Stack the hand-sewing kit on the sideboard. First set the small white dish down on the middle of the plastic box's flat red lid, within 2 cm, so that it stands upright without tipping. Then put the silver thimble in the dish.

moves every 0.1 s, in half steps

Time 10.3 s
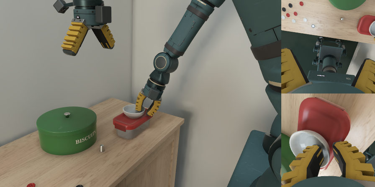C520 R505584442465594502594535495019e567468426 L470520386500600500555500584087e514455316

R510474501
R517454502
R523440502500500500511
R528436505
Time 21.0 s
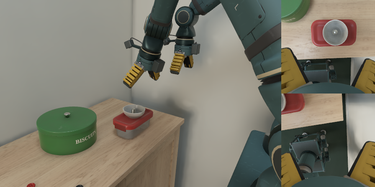C520 R540549459500600500555500584087e599454421 L501553429477595522568500573087e524462348

hold
L500500500
hold
hold
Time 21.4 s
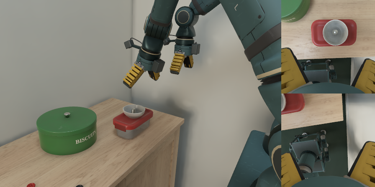C520 R540549459500600500555500584087e599454421 L501553429477595522568500573087e524462348

hold
hold
hold
hold
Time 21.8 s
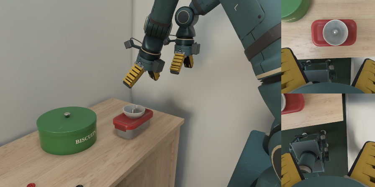C520 R540549459500600500555500584087e599454421 L501553429477595522568500573087e524462348

done
